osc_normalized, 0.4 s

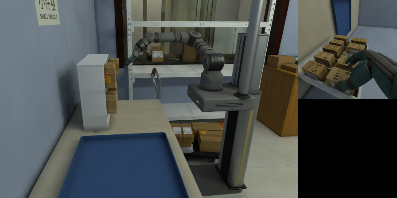R 564 -91 284, 72 -11 -69, 14 99 -1, 54, tips 12 7 104, 18 73 105, 3 73 105. Base. Camera 584 1210 527, -11 -93 -34, -99 12 1

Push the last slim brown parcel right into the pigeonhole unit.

[0.234, -0.029, -0.016, -0.001, -0.002, -0.110, -0.32, 0.000, 0.000, 0.000, 0.000, 0.000, 0.000, 0.000, 0.000, 0.000, 0.000, 0.000, 0.000]
